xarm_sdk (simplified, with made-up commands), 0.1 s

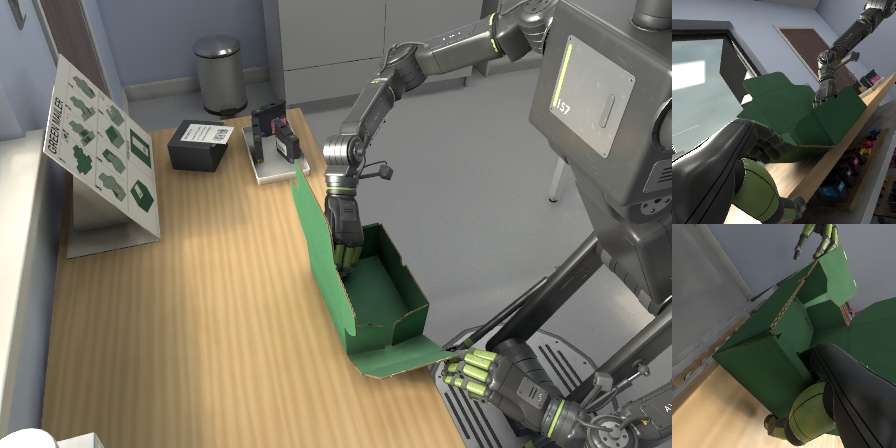R 496 -104 820, 35 -1 -94, -5 100 -3, 42, tips 15 18 125, 20 75 125, 4 74 126, -12 76 121, -28 77 109. L 377 228 835, 49 -61 -63, -39 49 -78, 55, tips 15 -11 124, 21 -82 125, 4 -81 125, -12 -84 121, -27 -86 110. Base. Camera 723 672 1641, -21 -72 -66, -96 29 -1
right.set_servo_cartesian([495.7, -104.1, 820.5, -178.4, 20.6, -176.6])
right.set_gripper_position(371)
right.move_thumb(15.1, 17.6, 124.8)
right.move_index(20.2, 74.5, 125.5)
right.move_middle(3.6, 74.5, 125.7)
right.move_ring(-12.4, 75.6, 121.3)
right.move_little(-28.1, 76.9, 109.3)
left.set_servo_cartesian([377.0, 227.7, 834.9, -128.8, -0.1, -141.2])
left.set_gripper_position(491)
left.move_thumb(14.9, -11.3, 124.4)
left.move_index(20.6, -82.1, 125.2)
left.move_middle(4.2, -81.3, 125.3)
left.move_ring(-12.3, -83.7, 121.3)
left.move_little(-27.4, -85.6, 109.6)
base.move(0.0, 0.0, 0.0)

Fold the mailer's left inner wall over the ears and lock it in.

right.set_servo_cartesian([493.4, -108.4, 809.7, -176.8, 19.9, -176.0])
right.set_gripper_position(359)
right.move_thumb(15.1, 19.2, 124.3)
right.move_index(22.7, 73.5, 125.5)
right.move_middle(3.6, 74.6, 125.8)
right.move_ring(-12.4, 75.0, 121.2)
right.move_little(-28.0, 77.1, 109.3)
left.set_servo_cartesian([398.4, 218.4, 864.2, -129.8, -0.2, -150.7])
left.set_gripper_position(499)
left.move_thumb(15.0, -10.7, 124.4)
left.move_index(20.6, -81.9, 125.2)
left.move_middle(4.1, -83.1, 125.3)
left.move_ring(-12.3, -83.5, 121.3)
left.move_little(-27.6, -85.5, 109.3)
base.move(0.0, -0.1, 0.0)
